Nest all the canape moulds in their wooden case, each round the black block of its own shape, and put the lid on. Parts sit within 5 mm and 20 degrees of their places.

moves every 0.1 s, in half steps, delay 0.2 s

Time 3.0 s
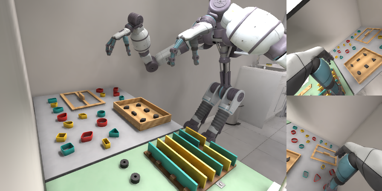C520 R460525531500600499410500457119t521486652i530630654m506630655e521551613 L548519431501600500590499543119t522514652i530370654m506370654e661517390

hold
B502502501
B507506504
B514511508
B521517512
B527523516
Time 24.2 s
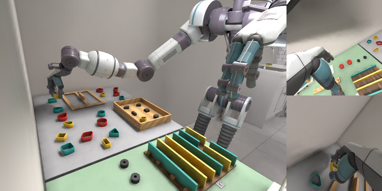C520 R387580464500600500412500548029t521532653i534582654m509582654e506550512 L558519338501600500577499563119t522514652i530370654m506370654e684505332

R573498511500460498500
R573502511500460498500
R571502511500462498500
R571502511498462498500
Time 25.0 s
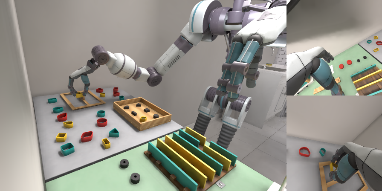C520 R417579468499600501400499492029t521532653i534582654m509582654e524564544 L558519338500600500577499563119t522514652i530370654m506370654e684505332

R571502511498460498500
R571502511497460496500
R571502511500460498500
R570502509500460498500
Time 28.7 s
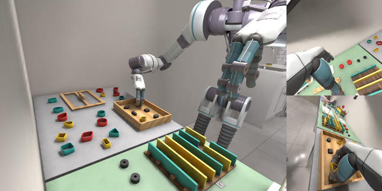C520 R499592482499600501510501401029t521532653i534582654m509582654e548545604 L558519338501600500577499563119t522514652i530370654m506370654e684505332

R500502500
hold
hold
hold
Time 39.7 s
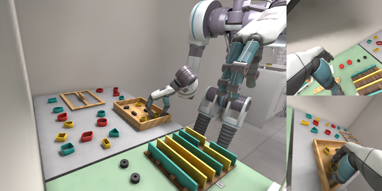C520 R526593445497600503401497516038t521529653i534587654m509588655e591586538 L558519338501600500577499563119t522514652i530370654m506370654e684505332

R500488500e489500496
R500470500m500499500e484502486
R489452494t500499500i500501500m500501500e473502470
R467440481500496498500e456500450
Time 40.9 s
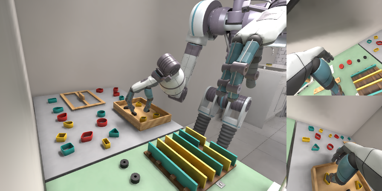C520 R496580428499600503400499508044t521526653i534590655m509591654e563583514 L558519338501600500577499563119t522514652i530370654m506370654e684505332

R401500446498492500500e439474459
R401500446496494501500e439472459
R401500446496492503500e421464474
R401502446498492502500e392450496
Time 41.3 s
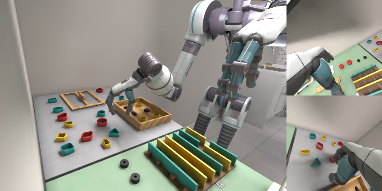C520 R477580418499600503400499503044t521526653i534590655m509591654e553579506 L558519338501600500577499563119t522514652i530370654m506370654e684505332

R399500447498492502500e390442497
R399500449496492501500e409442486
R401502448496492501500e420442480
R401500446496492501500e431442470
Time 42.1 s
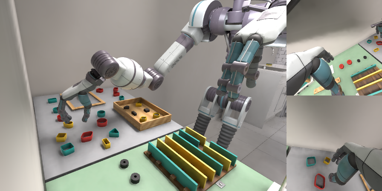C520 R433581393500600501400500491044t521526653i534590655m509591654e515553490 L558519338501600500577499563119t522514652i530370654m506370654e684505332

R487538494
R498522500
hold
hold
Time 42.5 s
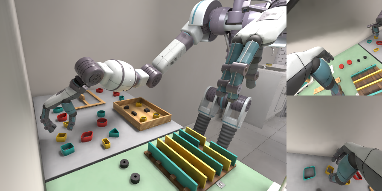C520 R425587388500600500401500488044t521526653i534590655m509591654e515551487 L558519338501600500577499563119t522514652i530370654m506370654e684505332

hold
hold
hold
R498518500502500500500
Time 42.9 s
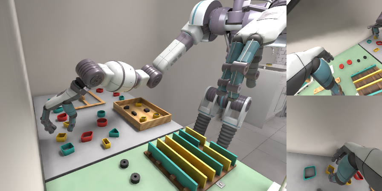C520 R425588388499600500401499488044t521526653i534590655m509591654e515551487 L558519338501600500577499563119t522514652i530370654m506370654e684505332

R498534500t500501500i500498500m500499500
R498538500500498498500t500504500i500495500m500495500
R500532500t500508500m500492500
R500520500500500500500t500504500i500495500m500495500
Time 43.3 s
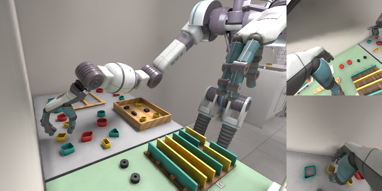C520 R425591388500600501401500488044t521526653i534590655m509591654e515551487 L558519338501600500577499563119t522514652i530370654m506370654e684505332

R502512500t500503500i500495500m500495500
Rt500502500i500495500m500497500
R500502500m500497500
Rt501501500i499500500m500500499
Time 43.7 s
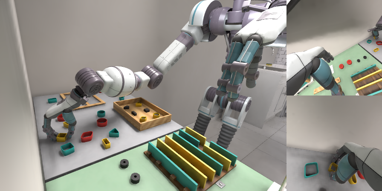C520 R424596388500600500401500488031t521531653i534583655m509583654e516552487 L558519338501600500577499563119t522514652i530370654m506370654e684505332

Rt501504499i499499499m500499499
Rt501508498i499497499m500497499
Ri500496499
R500496500t500508499i500495499m500496499
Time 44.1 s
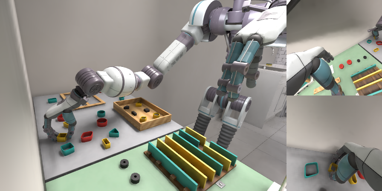C520 R425596388500600500401500488030t521532653i533582654m509582654e516552487 L558519338501600500577499563119t522514652i530370654m506370654e684505332

R500476500
R502452502500496500500
R509436509500482500500e482496529
R523438519500470500500t501508498
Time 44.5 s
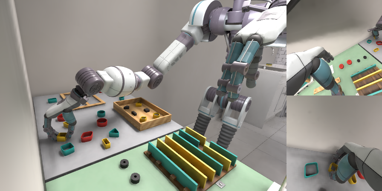C520 R425593388500600500401500487028t521533653i534582654m509582654e515552487 L558519338501600500577499563119t522514652i530370654m506370654e684505332

R538452535500464500500
R549466543500462498500
R556484548500460498500
R560494549500460498500
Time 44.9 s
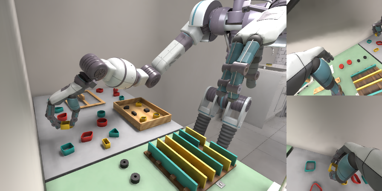C520 R430581393499600500406499466028t521533653i534582654m509582654e513555501 L558519338500600500577499563119t522514652i530370654m506370654e684505332

R560500551500462498500
R560502549499462496500
R560502549501462496500e501504587
R560502551502462498500
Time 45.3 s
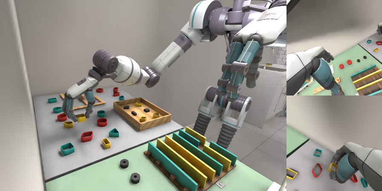C520 R443579404499600500419499441028t521533653i534582654m509582654e515559519 L558519338500600500577499563119t522514652i530370654m506370654e684505332

R560502551500462498500
R560504551499460496500
R560502551499460496500
R558502550500462498500
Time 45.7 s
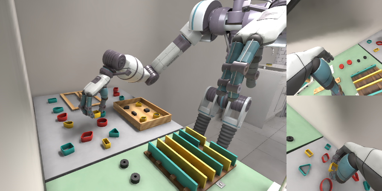C520 R456579415499600500439499421028t521533653i534582654m509582654e516559537 L558519338500600500577499563119t522514652i530370654m506370654e684506332

R560502549502462498500
R560502551501462496500
R560502551499462496500
R560502551500460498500
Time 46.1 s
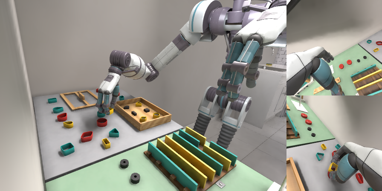C520 R468579425499600500463500407028t521533653i534582654m509582654e516556553 L558519338500600500577499563119t522514652i530370654m506370654e684505332

R560502551500460498500
R559502552501462496500
R560502549501462496500
R560502549500462498500e506476552
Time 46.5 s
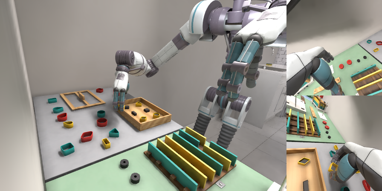C520 R481579436499600499491499400028t521533653i534582654m509582654e517550568 L558519338500600500577499563119t522514652i530370654m506370654e684506332

R560502549500462498500e508476549
R560502549502462498500e505472546
R558500550502462498500e503468544
R559504552501460496500e502470542
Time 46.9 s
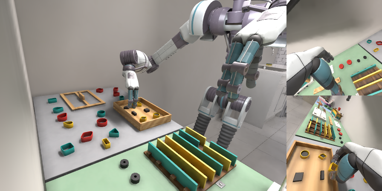C520 R492580445499600499515499401028t521533653i534582654m509582654e518546576 L558519338501600500577499563119t522514652i530370654m506370654e684506332

R560506551501460496500
R558506550500462498500
R549512541500468498500
R535518531502476498500
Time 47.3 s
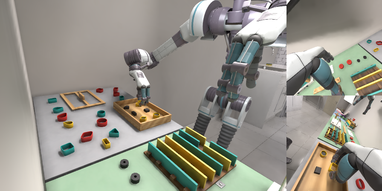C520 R506580457500600499546500411028t521533653i534582654m509582654e519538588 L558519338501600500577499563119t522514652i530370654m506370654e684505332

R519516515502486498500
R505510505
R500506500
R500504500
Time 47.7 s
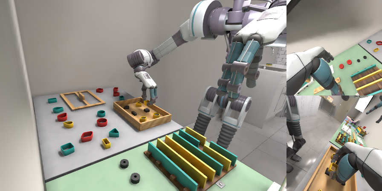C520 R512582463500600499558500419028t521533653i534582654m509582654e519536590 L558519338501600500577499563119t522514652i530370654m506370654e684505332

hold
hold
hold
R500520498
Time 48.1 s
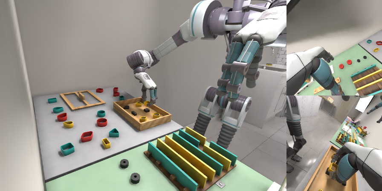C520 R512583463500600499559499419028t521533653i534582654m509582654e520537590 L558519338501600500577499563119t522514652i530370654m506370654e684505332

R500536498502502502500
R500534500
R498520500
R500516500
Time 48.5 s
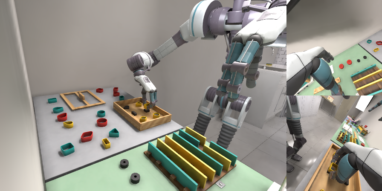C520 R512588463500600501558500419028t521533653i534582654m509582654e521538590 L558519338501600500577499563119t522514652i530370654m506370654e684505332

R500518500
R500516500
R500510500
R500504500
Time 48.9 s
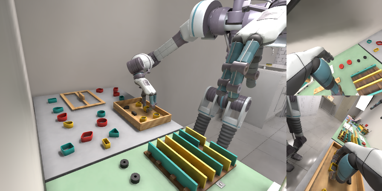C520 R512593463500600501558501418028t521533653i534582654m509582654e522539590 L558519338501600500577499563119t522514652i530370654m506370654e684505332

hold
hold
Rt501504500i500498500m500498500
Rt501500500i500499500m500499500
Rt500499500i500501500m500501500
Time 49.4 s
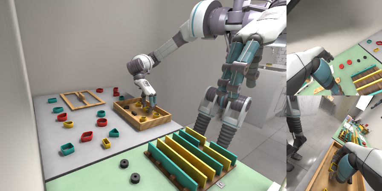C520 R512593463500600500558501418028t521533653i534582654m509582654e522540590 L558519338501600500577499563119t522514652i530370654m506370654e684505332

R500502500
Rt500499500i500502500m500502500
Rm500502500
Rt500496500i500504500m500504500
Ri500504500m500504500
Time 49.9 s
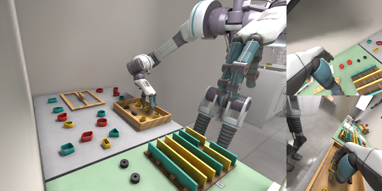C520 R512593463500600500558501418032t521531653i534584655m509583654e522540590 L558519338501600500577499563119t522514652i530370654m506370654e684505332

Ri500504500m500504500
hold
R500488500
R500470500
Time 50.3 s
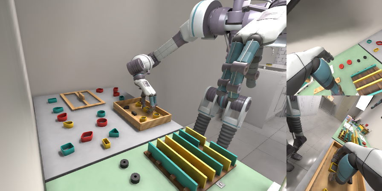C520 R512593463500600500558501418040t521527653i534588655m509588654e522540590 L558519338501600500577499563119t522514652i530370654m506370654e684505332

R495452493500506500500t500497500i500503500m500503500
R485444478500518500500t500494500i500506500m500506500
R471450458500528500500i500505500e490516473
R461470441500532500500e493532453
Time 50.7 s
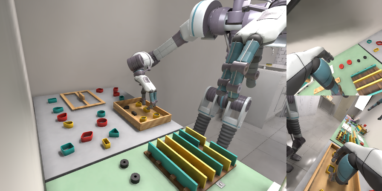C520 R511584461499600500553501415046t521525653i534591655m510591654e520538589 L558519338501600500577499563119t522514652i530370654m506370654e684505332

R453488430500536500500e493540442
R450494427498538500500e495540438
R452500426498536500500
R452498426498536502500
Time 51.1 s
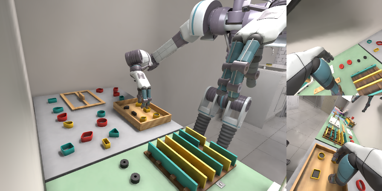C520 R502580447501600501530500404052t521522653i534594655m510594654e518546577 L558519338501600500577499563119t522514652i530370654m506370654e684505332

R451498429498538502500
R453502428498538502500
R452502426498536502500
R452500426498536502500
